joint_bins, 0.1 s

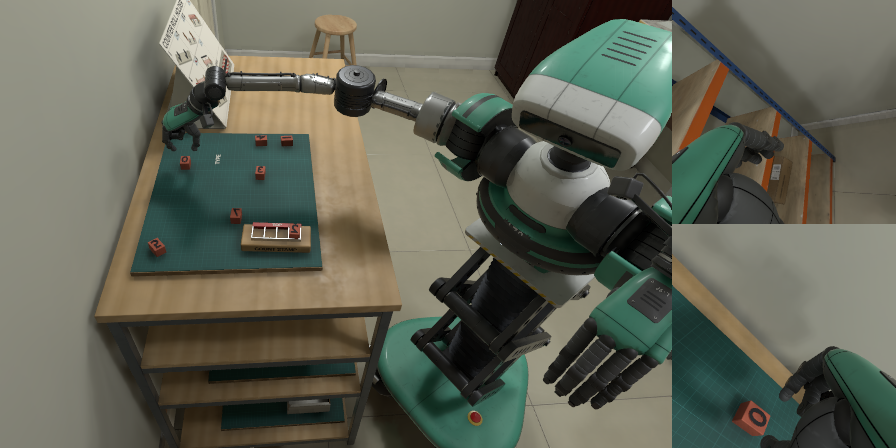R joints 110 68 -105 38 87 -53 0, 550 -736 79, -9 -15 -98, 87 -49 0, 23, tips 15 21 124, 15 73 125, 6 43 74, -10 40 66, -22 39 59. L joints 143 69 -86 116 96 -97 48, 426 249 331, 0 0 -100, -100 0 0, 96, tips 15 12 123, 21 -106 124, 4 -106 125, -13 -107 122, -28 -104 102. Torso joints 201. Base. Camera 869 266 816, -47 -53 -71, -80 60 8

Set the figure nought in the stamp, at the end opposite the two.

125 126 129 126 130 130 128 59 128 128 128 128 128 128 128 128 128 128 128 128 128 128 128 128 128 128 128 128 128 128 255 128 128 128 128 128 128 128 128 128 128 128 128 128 128 128 128 128 128 128
